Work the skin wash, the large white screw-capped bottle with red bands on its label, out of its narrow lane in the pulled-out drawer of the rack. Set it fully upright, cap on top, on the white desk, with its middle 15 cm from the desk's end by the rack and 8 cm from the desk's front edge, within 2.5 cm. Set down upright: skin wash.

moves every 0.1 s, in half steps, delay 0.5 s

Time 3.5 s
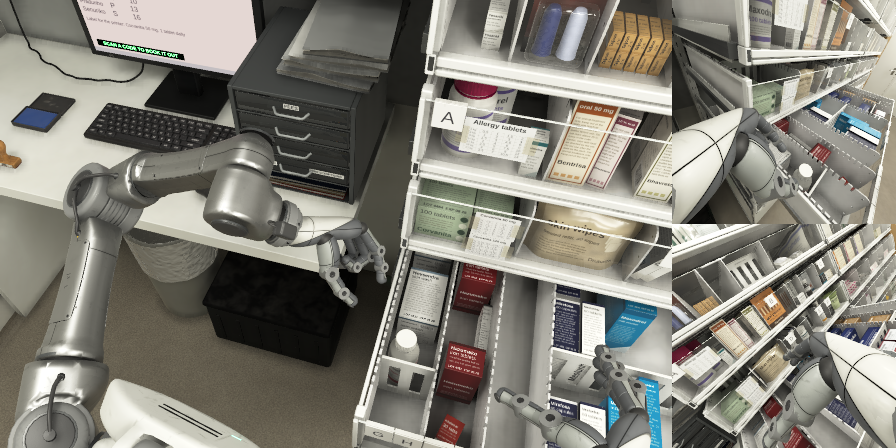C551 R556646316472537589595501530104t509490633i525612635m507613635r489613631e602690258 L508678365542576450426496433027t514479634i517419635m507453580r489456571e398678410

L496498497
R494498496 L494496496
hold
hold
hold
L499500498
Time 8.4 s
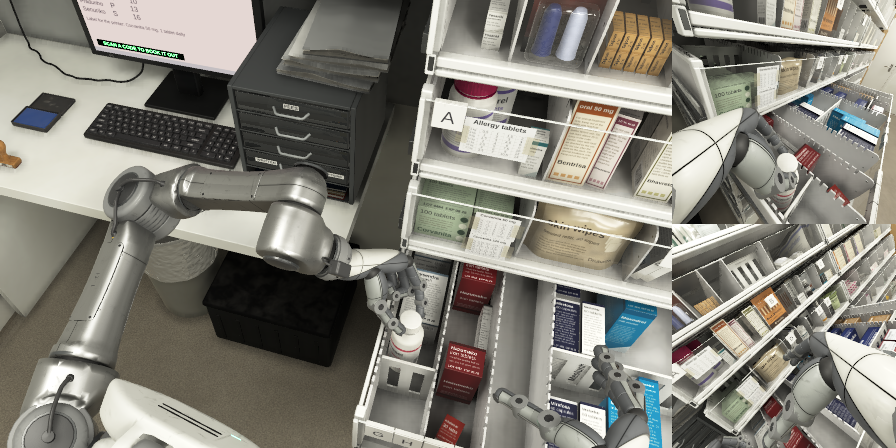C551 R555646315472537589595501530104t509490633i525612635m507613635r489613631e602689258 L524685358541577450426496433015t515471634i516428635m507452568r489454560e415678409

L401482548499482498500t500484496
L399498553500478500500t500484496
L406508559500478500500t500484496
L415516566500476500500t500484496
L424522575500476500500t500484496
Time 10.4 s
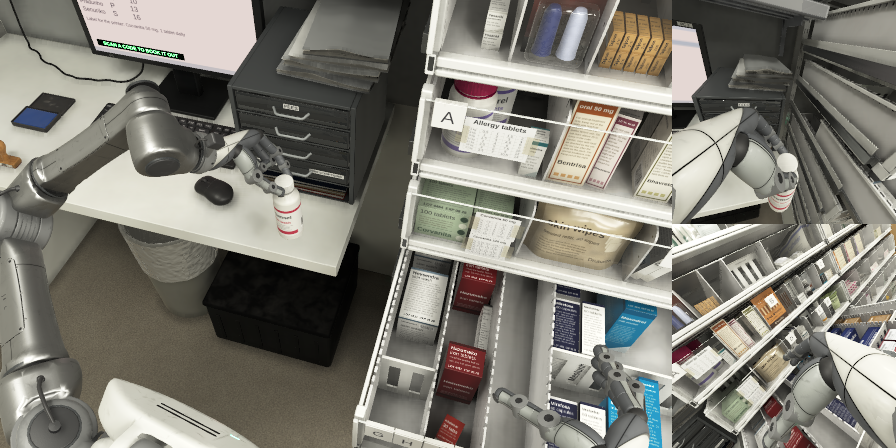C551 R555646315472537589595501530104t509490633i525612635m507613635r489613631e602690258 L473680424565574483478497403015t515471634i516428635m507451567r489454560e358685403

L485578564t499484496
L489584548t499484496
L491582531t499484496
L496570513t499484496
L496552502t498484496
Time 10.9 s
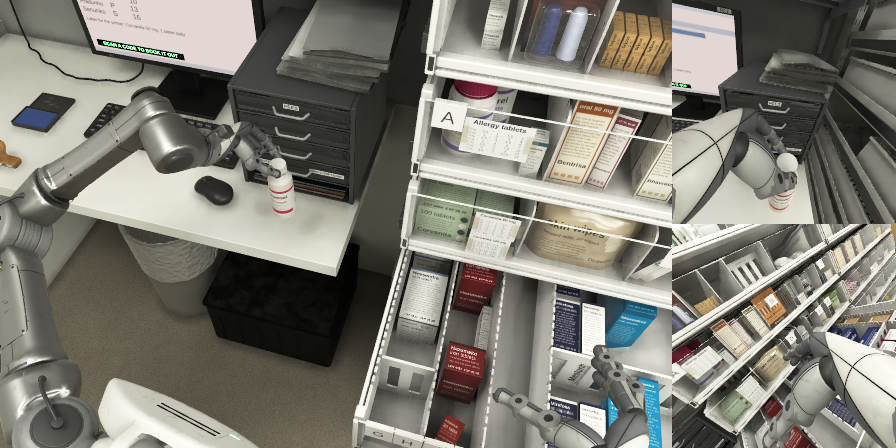C551 R555646315472537589595501530104t509490633i525612635m507613635r489613631e602690258 L467697450568573497500496400015t515471634i516428635m507451567r489454560e355694402

L498538496t498484496
L498520496t498484495
L499508498t498484495
Lt498484495
Lt498484496
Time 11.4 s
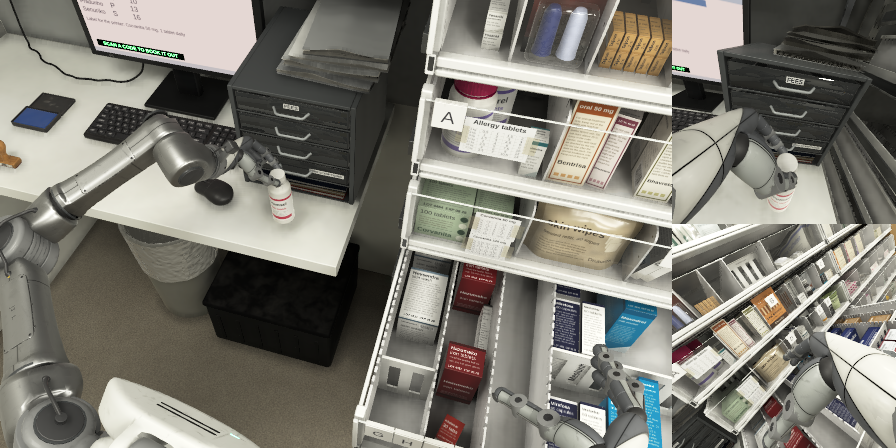C551 R555646316472537589595501530104t509490633i525612635m507613635r489613631e602689258 L465717460568573498501496400015t515471634i516428635m507451567r489454560e354704402

Lt498484496
Lt498484496
Lt498484496
L498502496t498484496
L497506499t498484496
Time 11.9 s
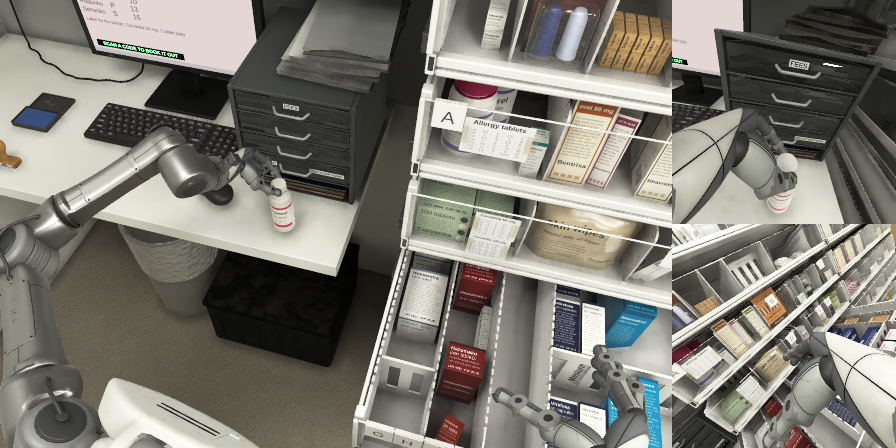C551 R555646315472537589595501530104t509490633i525612635m507613635r489613631e602689258 L465722460568573498502496400015t515471634i516428635m507451567r489454560e353706401

L497508499t498484495
L497508499t498484495
L498508496t498484495
L498508496t497484496
L498508496t497484496
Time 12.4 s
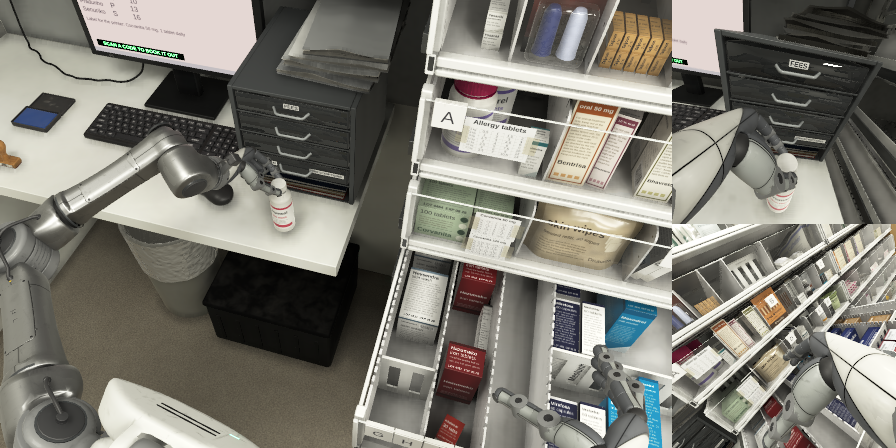C551 R555646315472537589595501530104t509490633i525612635m507613635r489613631e602690258 L465722460568573498502496400015t515471634i516428635m507451567r489454560e353706401

L497508499t497484496
L497512499t497484496
L497496499t497484495
Lt497484495
Lt497484495
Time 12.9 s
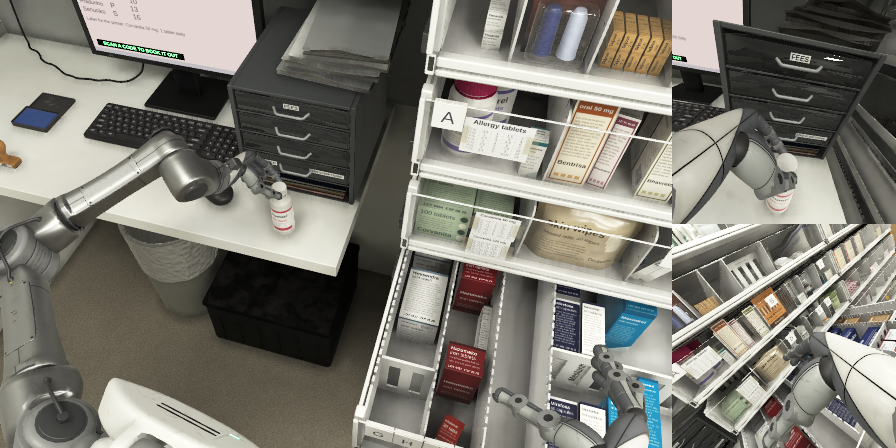C551 R555646315472537589595501530104t509490633i525612635m507613635r489613631e602689258 L465725460568573498502496400015t515471634i516428635m507451567r489454560e353708401

Lt497484496
Lt497484496
Lt497484496i503515496
L497500499t498491498i501508498
Lt500499500i500501500
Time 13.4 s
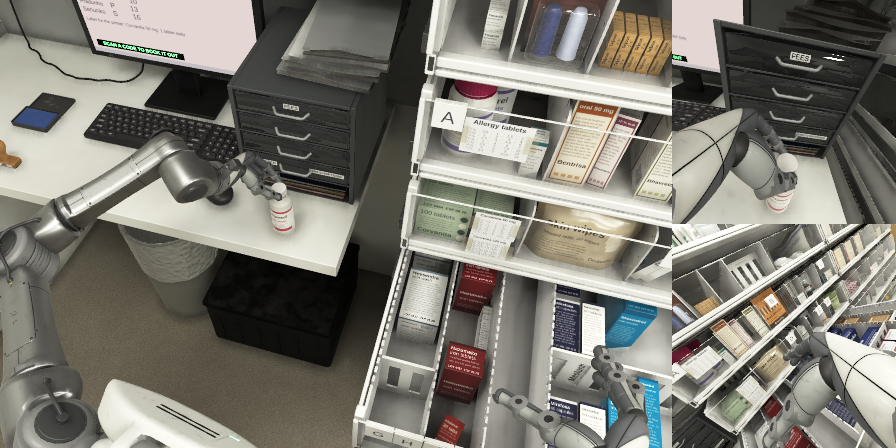C551 R555646316472537589595501530104t509490633i525612635m507613635r489613631e602690258 L465725460568573498502496400015t515471633i516428635m507451567r489454560e353707401

Lt500501500i499500500
Li500499500
Lt500500499
Lt500501500i500499500
Lt500504500i500495500
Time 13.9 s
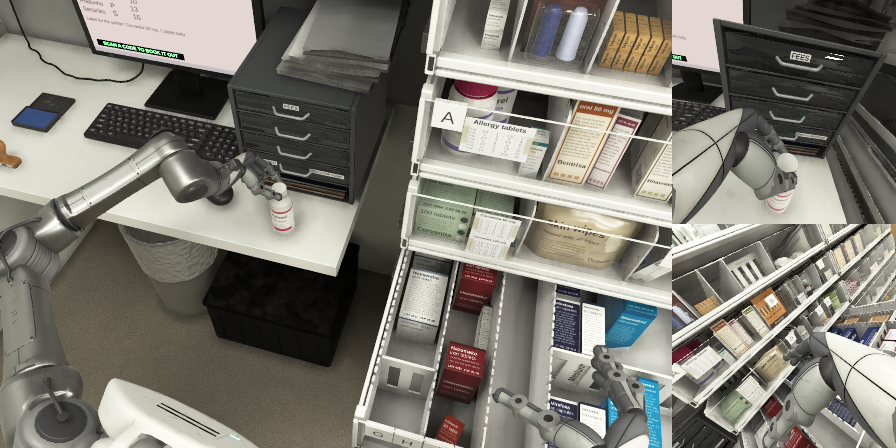C551 R555646315472537589595501530104t509490633i525612635m507613635r489613631e602689258 L465725460568573498502496400016t515472634i517428635m507451567r489454560e353708401

Lt499509500i500491500m500501505r500502505
Lt499509500i500491500m500502508r500503507
Lt499505500m500501509r500503507
Li500497500m500500507r500501506
hold
L495492498m500500503r500499503
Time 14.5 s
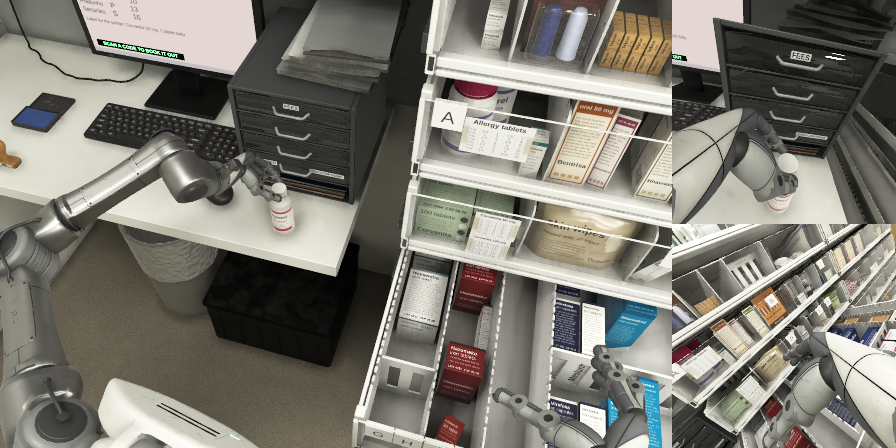C551 R555646315472537589595501530104t509490633i525612635m507613635r489613631e602690258 L465725460568573498502496400022t514476634i516424635m507451568r489454560e353708401

L486484498
L473472500r500500501
L462460499
L451450500
L444440499
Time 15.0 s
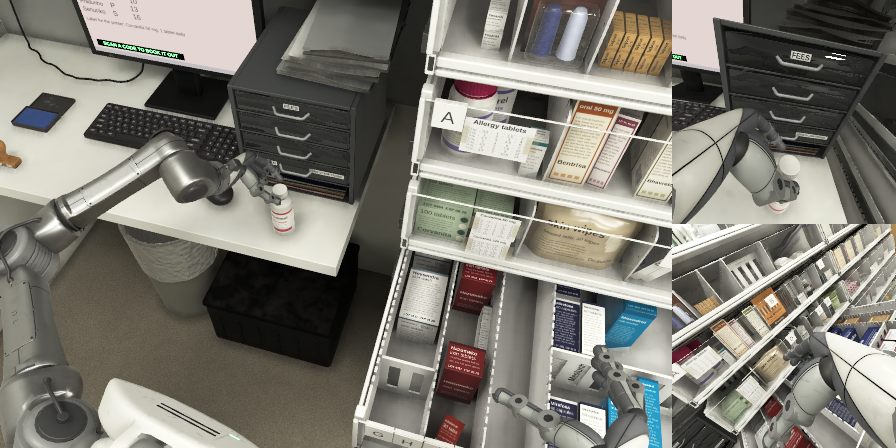C551 R555646315472537589595501530104t509490633i525612635m507613635r489613631e602690258 L465725460568573498502496400032t513483633i516416635m507453579r489457570e353707401

L440436501
L442438500
L448444499
L457454499
L470466499
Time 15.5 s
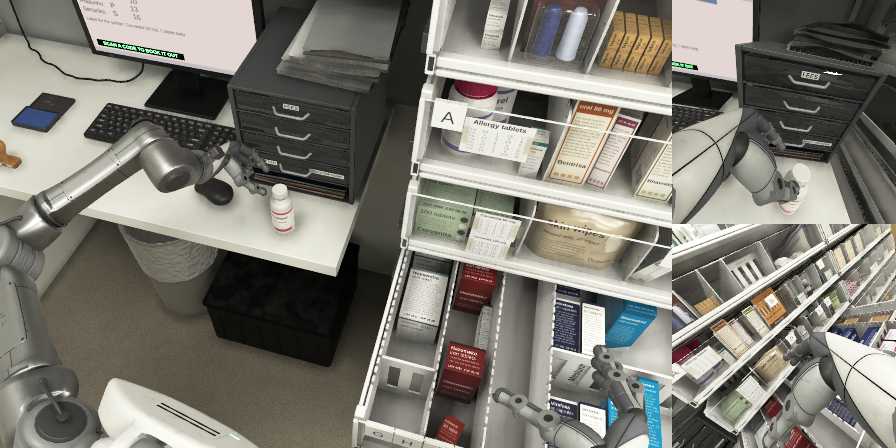C551 R555646315472537589595501530104t509490633i525612635m507613635r489613631e602690258 L457716460568573499502496400032t513483633i516416635m507453580r489457571e348704399

hold
hold
L499500498
hold
hold
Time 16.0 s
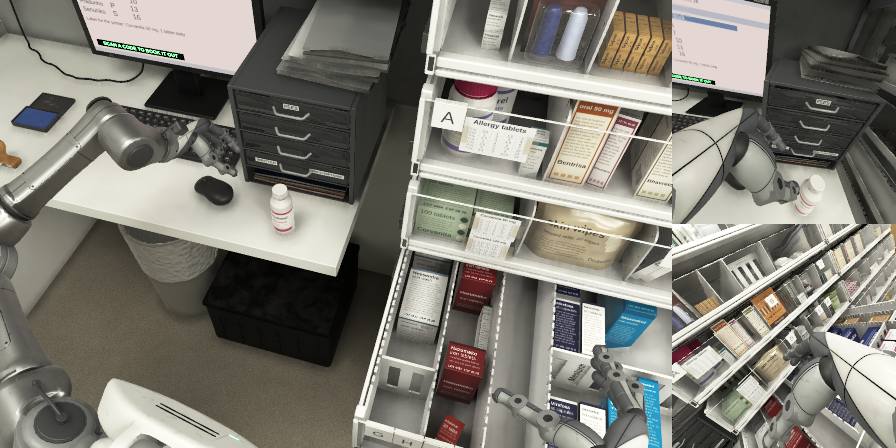C551 R555646315472537589595501530104t509490633i525612635m507613635r489613631e602690258 L443702461568573499502496400032t513483633i516416635m507453580r489457571e340696393

hold
hold
L499498498
hold
hold
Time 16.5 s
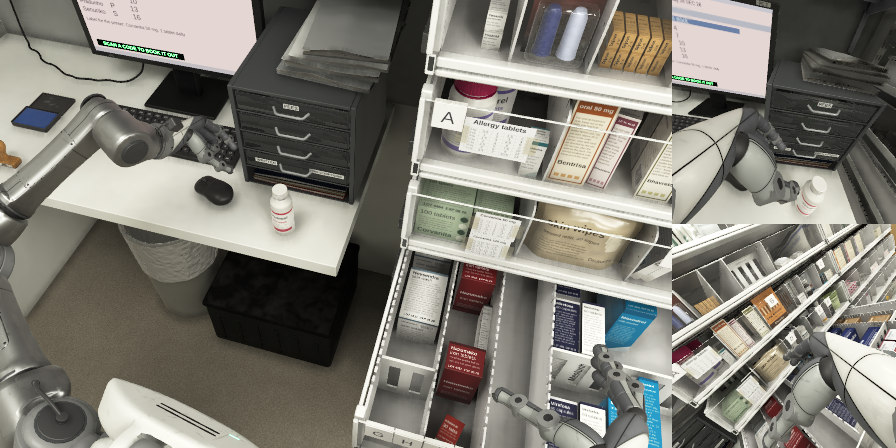C551 R555646315472537589595501530104t509490633i525612635m507613635r489613631e602690258 L443701461568573498502496400032t513483633i516416635m507453580r489457571e340696393

hold
hold
hold
hold
hold
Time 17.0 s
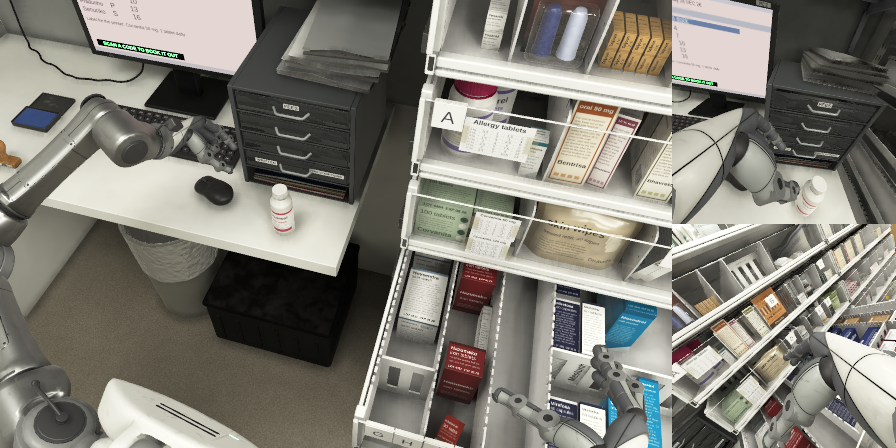C551 R555646315472537589595501530104t509490633i525612635m507613635r489613631e602690258 L443701461568573498502496400032t513483633i516416635m507453580r489457571e340696393

done
